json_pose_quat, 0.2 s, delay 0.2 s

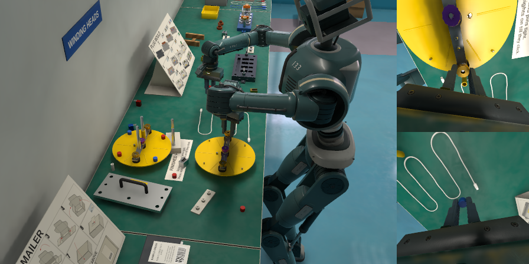R 455 -255 122, -1 1 -100, 97 -25 -1, 17. L 346 -11 86, 0 0 -100, 91 -41 0, 26. Base. Camera 256 1382 1135, 12 -79 -60, -99 -15 0
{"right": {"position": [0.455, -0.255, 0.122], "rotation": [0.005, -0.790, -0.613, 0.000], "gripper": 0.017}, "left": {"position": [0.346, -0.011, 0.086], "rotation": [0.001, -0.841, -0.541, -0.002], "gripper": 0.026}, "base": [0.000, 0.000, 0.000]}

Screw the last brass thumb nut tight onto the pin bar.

{"right": {"rotation": [0.006, -0.791, -0.612, 0.000], "gripper": 0.000}, "left": {"position": [0.346, -0.011, 0.085], "rotation": [0.001, -0.995, -0.099, 0.000], "gripper": 0.001}}
